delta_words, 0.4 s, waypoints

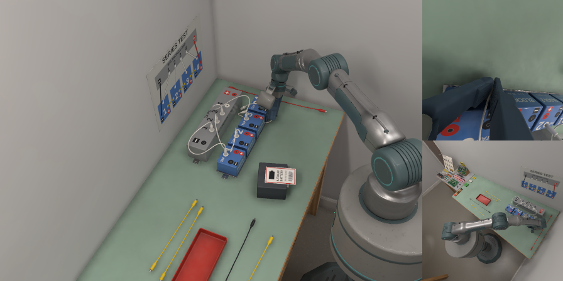R 172 1416 1373, -15 94 -31, -41 -34 -85, 1. Camera 1447, -5 75 66, 100 7 0

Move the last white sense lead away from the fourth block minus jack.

R right 3 up 3 near 2 tipaway 0 close 1
